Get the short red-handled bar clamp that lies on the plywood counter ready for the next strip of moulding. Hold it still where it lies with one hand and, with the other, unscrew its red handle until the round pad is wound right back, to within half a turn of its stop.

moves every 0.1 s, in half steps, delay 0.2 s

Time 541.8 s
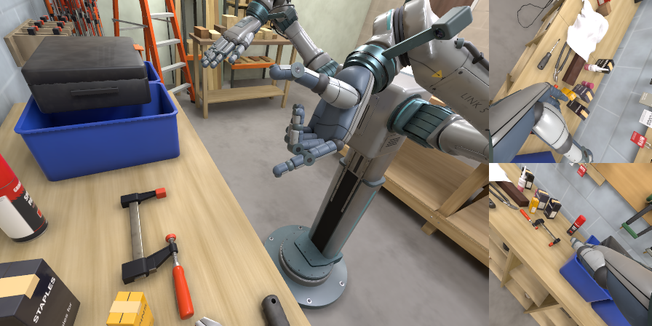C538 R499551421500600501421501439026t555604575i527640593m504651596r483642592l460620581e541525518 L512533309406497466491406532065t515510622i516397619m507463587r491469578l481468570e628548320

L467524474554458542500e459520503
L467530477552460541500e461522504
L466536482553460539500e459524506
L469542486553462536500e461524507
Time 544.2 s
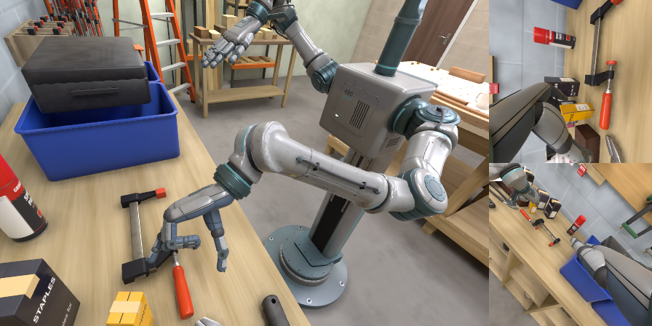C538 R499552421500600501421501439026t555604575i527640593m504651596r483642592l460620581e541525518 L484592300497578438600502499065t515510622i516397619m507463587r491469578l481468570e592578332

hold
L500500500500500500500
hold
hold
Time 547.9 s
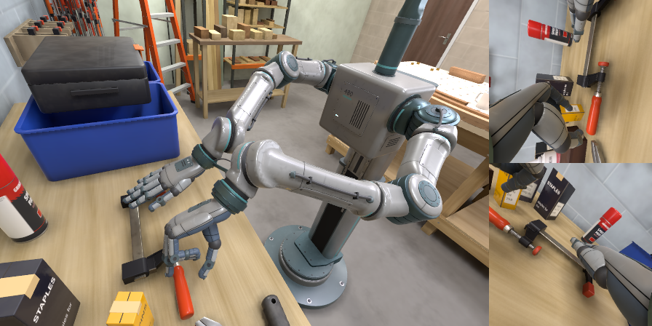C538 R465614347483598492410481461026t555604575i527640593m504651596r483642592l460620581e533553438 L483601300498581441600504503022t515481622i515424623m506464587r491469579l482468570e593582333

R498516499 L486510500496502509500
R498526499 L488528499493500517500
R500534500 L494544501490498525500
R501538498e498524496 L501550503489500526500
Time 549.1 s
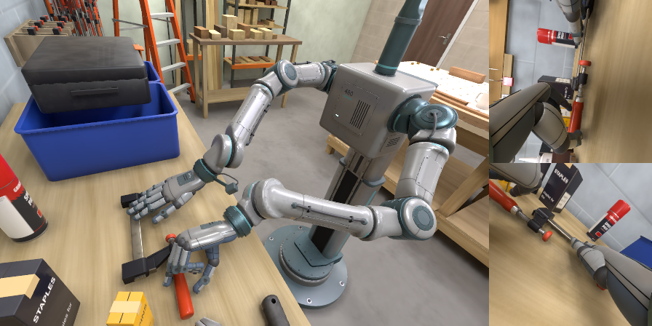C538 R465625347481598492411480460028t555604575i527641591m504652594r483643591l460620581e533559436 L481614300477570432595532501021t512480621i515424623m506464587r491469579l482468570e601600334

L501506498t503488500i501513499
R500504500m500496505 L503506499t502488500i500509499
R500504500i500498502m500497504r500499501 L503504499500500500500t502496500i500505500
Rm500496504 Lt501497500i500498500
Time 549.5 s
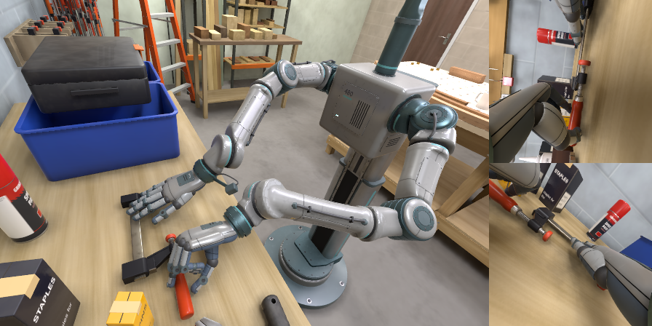C538 R465625347481598492411480460028t555604575i527641591m504652593r482643591l460620581e533559436 L481615300477570432595532501010t514473622i516433623m506464587r491469579l482468570e602600334

Ri500498502m500496505r500499500 Lt501495498i501505499m500500499r500500499
Ri500498503r500498502 Lt503479491i503522494m500501497r500501496l501500498
Ri500498503m501494508r500497502 Lt505467482i506537485m500502496l502501496
Rm501496505 Lt505465480i507540482m500502496r500501496
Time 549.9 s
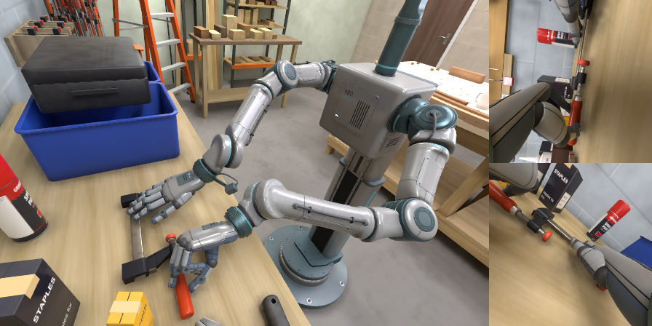C538 R465625347481598492411479460027t555604575i527640592m504651594r482642591l460620581e533559436 L482615300477570432595532501005t515468621i515432623m506464587r491469578l482468570e602600334

Ri500498502m501495506r501497502 Li508540482m500502496r500501496l502501496
Ri500499501r501499502 L497502501501500496500m500502496r500501496l501501496
Rm500495506 L495500497508500481500m500501496r500501496l501501496
Rr500500501 L493498495515500464500m500501496r500501496l501501496
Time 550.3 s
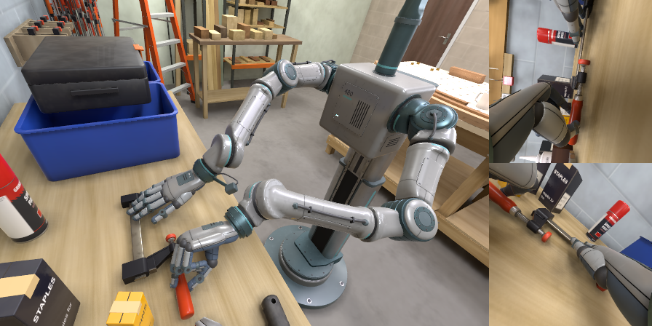C538 R465625347481598491411479460026t555604575i527640593m504651596r482640593l460620581e533559436 L482615300478570432595532501000t516465620i515434622m507466582r492470574l483469565e602600334

Rm500494506r500499502 L491498492521500452500t504468482m500501496r500501496l501500497
Rr500498503 L491498492523500445500t503469482m500501496r500501496l501500497
Rm500494507 L493500493521500452500t503470483i508539483m500501496r500501496
Rm500494507r500499501 L495502494517500461500m500501496r500501496l500499498
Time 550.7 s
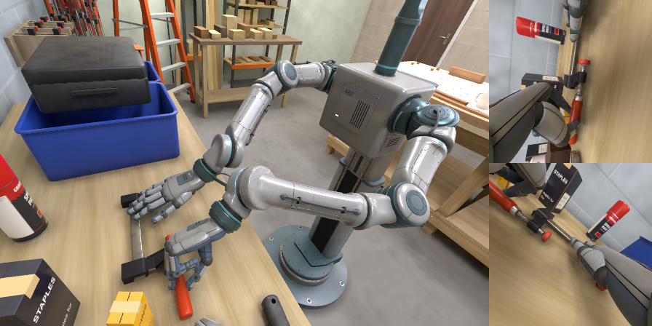C538 R465625347481598492411479460026t555604575i527640593m505650596r483641593l460620581e533559436 L481614300499581441600503503000t516464620i515434622m507467577r492471570l484470560e593591335

L499502494511500474500t501482492i504523493m500500499r500500498l500499500
Ri500499500r501500500 L501504496506498487500t500498500i500502500m500500502r500499501l500500501
Ri500500499r501500500 L501506496499498502500t500502500i500498500r500499502
Ri500500501r500500501 L502506497491500516500t500502500
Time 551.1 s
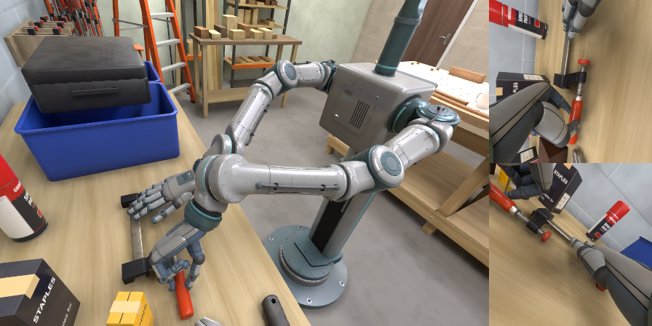C538 R465625347481598491411479460026t555604575i527639593m505650596r483641593l460620581e533559436 L481614301520585451598478502000t516464620i515433623m507468574r492472567l483469558e577575346

Rm500494507r499500500 L507504497489502526500e562552438
Ri500501500 L507506500483502539500
Ri500501499r500500499 L507508505476500552500
Ri500501498r500501499 L507506507477500555500t500501500i500497500m500498504r500500504l500500503
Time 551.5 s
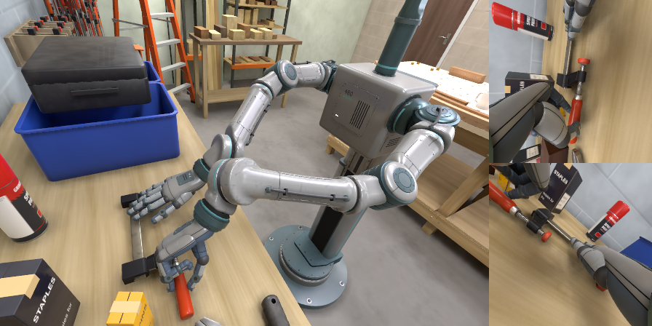C538 R465625347481598491411479460026t555604575i527640593m504650596r482641593l460620581e533559436 L481614300508583445600492503003t516467620i515430623m507468576r492471569l483470559e583581340

L504504508480504550500t499499500i500503500m499496510r499498508l499498511e566574489
L501502506487504533500t500487496i502517497m500497506r499498505l499498508e538562509
Rm500493508 L500502500494500515500t503473488i505531490m500499500r500499499l500499502
Lt505466481i507539483m500502496r500501496l501500496
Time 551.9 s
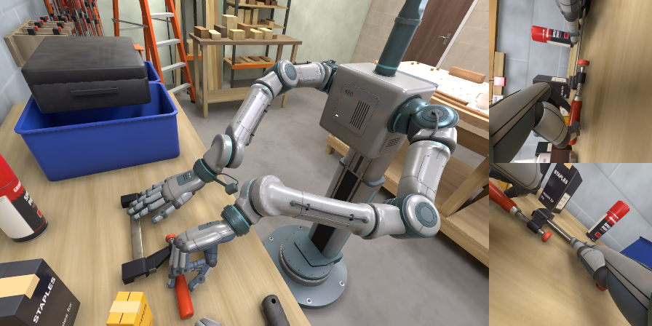C538 R465625347481598491411479460027t555604575i527641591m504650596r482642592l460620581e533559436 L482615300480572433596528501004t516467620i515430623m506466582r492470574l483469565e600596333

Lm500502496r500501496
Rm501493508 L497504501505500486500t503466480i504538483m500501496r500501496l501500496
L493500495513500467500t503466480m500501496r500501496l501500496
L491498492519500455500m500501496r500501496
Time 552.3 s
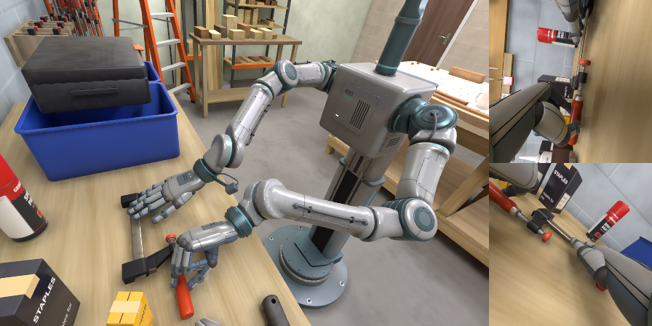C538 R465625347481598491411479460027t555604575i527641591m504650596r482642592l460620581e533559436 L482615300478570432595531502000t517464620i516434622m507467579r492470572l483469563e602600334

Rm500493507 L491498492523500445500m500501496r500501496l500500497
Rm500492508 L491498492524500448500m500501496r500500496
Rm500493507 L495500494518500459500m500501496r500500496l500500498
Rm500492508 L497502493513498470500t502476488i505528491m500500498r500500498
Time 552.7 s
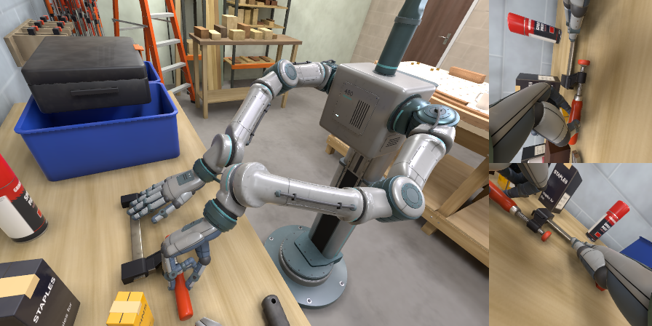C538 R465625347481598491411479460027t555604575i527641591m505650596r482642592l460620581e533559436 L481614300505583444600496503000t517464620i515434622m507467575r492471568l483469558e589588337

Rm500492509 L499504494507498483500t500492497i501508498m500500501r500500501l500500501
Lt500501500i500499500m500499503r500500502
Rm499491509 Lt500502500i500499500
Rm499492509 L502506494500500500500m500500501
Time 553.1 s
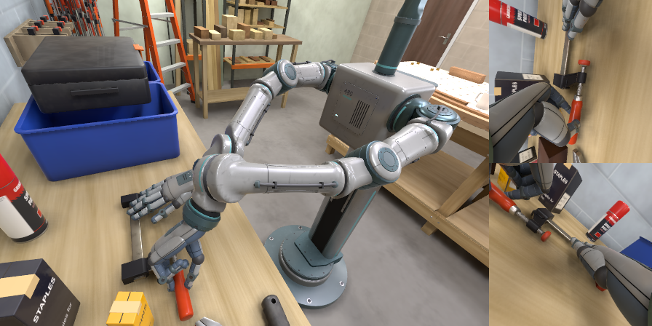C538 R465625347481598491411479460027t555604575i527641591m505650596r482642592l460620581e533559436 L480614301521585451597477502000t517464620i515432622m507468573r492471566l483469557e576574348

hold
Rm500492509
Li500503500
Lt498501501i501502500m499496512r499497510l499499512
Lt498497499i501506499m500497509r499498507l500499510
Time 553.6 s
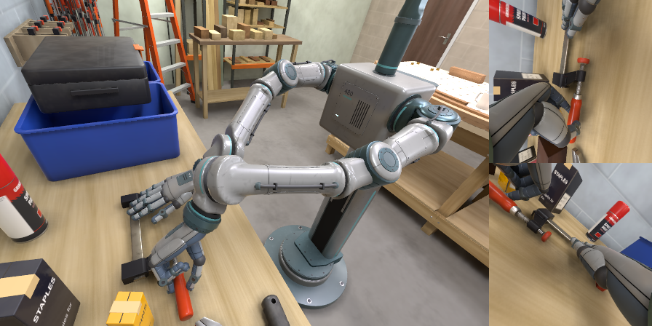C538 R465625347481598491411479460027t555604575i527641591m504650597r482642592l460620581e533559436 L481615300521585451597477502002t517466620i515430623m507468575r492471568l483469558e576574348

L497504498t499494499i501508499m500499501r500499500l501500503
Lt500496499i501505499r500501496l501500496
L498502499t501495499i501506499
Lt501496499i501504499m500501496r500501496l501500496
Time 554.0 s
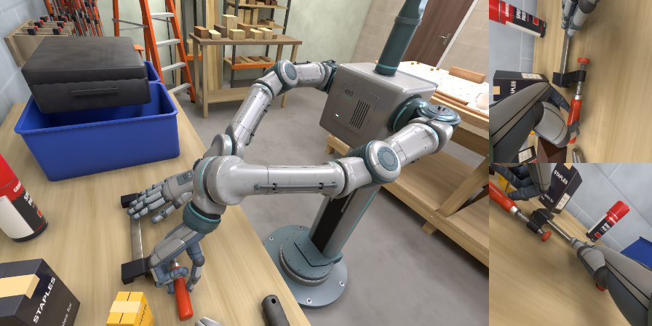C538 R465625347481598491411479460027t555604575i527641591m504650597r482642592l460620581e533559436 L481615300521585451597477502003t516466620i515431623m507465581r491470573l483469565e575574349

Lm500501496r500501496
L500502500498500506500t500497499i500503500m500501496r500501496
L503504502493500517500i500504500r500500496
L508504503489502524500t501496499e565548438
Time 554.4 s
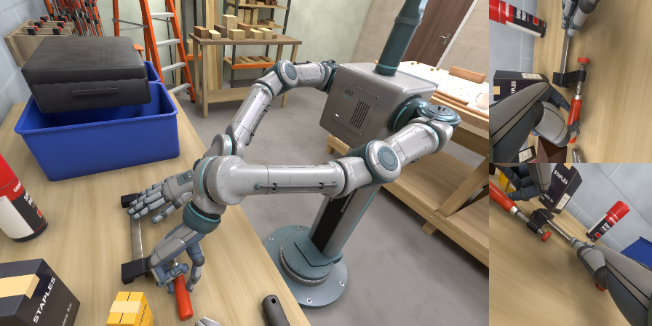C538 R465625347481598491411479460027t555604575i527641591m504650597r482642592l460620581e533559436 L481615300520585451598478502002t517466621i515431622m507467576r492471569l483469560e575574349

L509504504484502533500i501506499m500500498e574552442
L508506506480500547500i501506499m500500499r500500497e586568450
L507506507477500555500t501498500i501505500r500500498
L504506508480504550500t501498500i500503500m500500502r500500499l500500502e567572488
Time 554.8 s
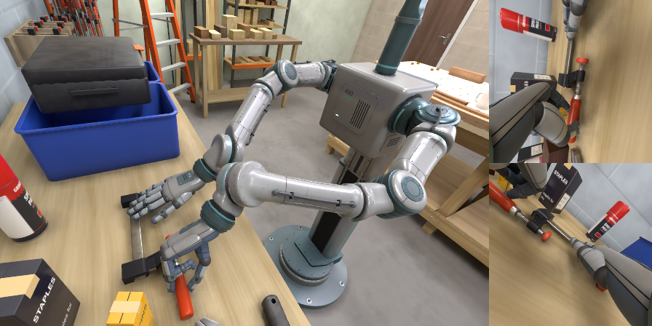C538 R465625347481598491411479460027t555604575i527641591m504650597r482642592l460620581e533558436 L482614300502581442600500503002t516465620i515430623m507467573r492471567l483469559e588584337

L501506506485504536500t502488496i502514498m500500504r500499501l500500503e543566508
Rm501492508 L499504502493500517500t504474488i504528492m500500503
Lt506464479i507539484m500500499r500500498l501500501
Li507537485m500500497r500500496l501500498
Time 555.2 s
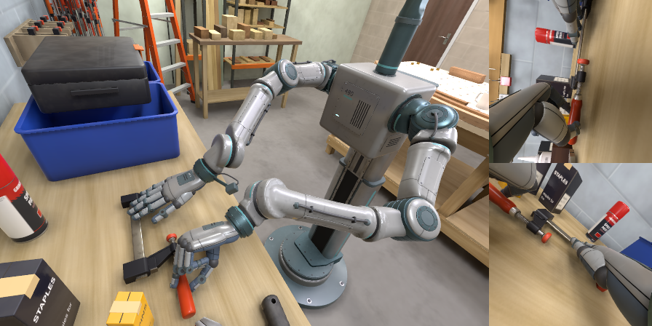C538 R465625347481598491411479460026t555604575i527641591m504650597r482642592l460620581e533558436 L482615300478570432595531501001t517466621i515432623m507467575r492471568l483469560e602599333

L496502499505500489500t505462478i507538484m500500496
L492500497512500472500t504462477m500500496r500500496l501500498
L490500493518500456500t504465479i507536485
L488500492522500447500t503467481i506534487l500500499
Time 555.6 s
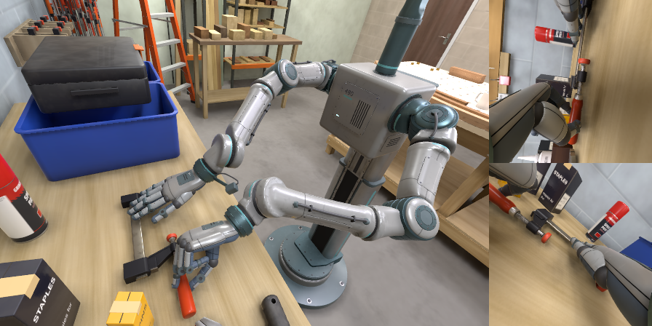C538 R465625347480598492411479460026t555604575i527641591m504649597r482642592l460620581e533558436 L482615300482573434597526502000t518464621i515434623m507467573r492471566l483469558e602599334

L488500492525500447500t502471484i505531489r499500498
L492502494521500456500t502473486i505529490
Rm500492509 L495504497516500467500t501475488i504527492
L499504497509500480500t500488495i501514497r500500499
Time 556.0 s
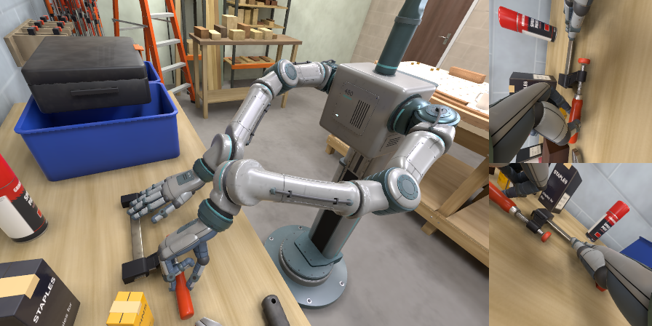C538 R465625347481598491411479460026t555604575i527641591m505650597r482642592l460620581e533559436 L481614300511584447599489503000t519464621i516433623m507467571r492471564l483469557e586584339

L499506497504500491500t500501500i501500500r501500500
L501508496498500503500t500503500i501499500
L502508497490500518500t500504500i501498500
Rm500492508 L506508499487500525500
